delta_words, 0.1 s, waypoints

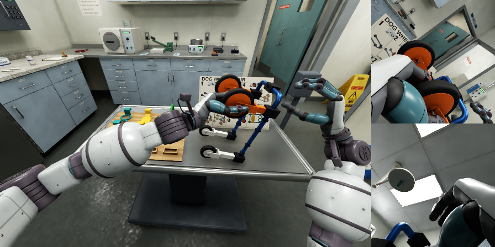R 373 201 437, -77 -13 62, 16 -99 -1, 50, tips 22 23 153, 30 93 155, 6 93 155. L 188 225 418, 100 2 -6, -6 1 -100, 29, tips 23 -32 153, 34 -83 154, 10 -82 154. Base. Head 3 36. Camera 512, 0 59 81, 100 0 0

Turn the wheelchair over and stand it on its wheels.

R left 20 up 2 away 21 tipnear 1 close 4t500504500i500497500m500496500 L right 4 down 8 away 2 tipnear 1 tipleft 1 close 15t503460485i497517494m498517494 B500500500 E499501
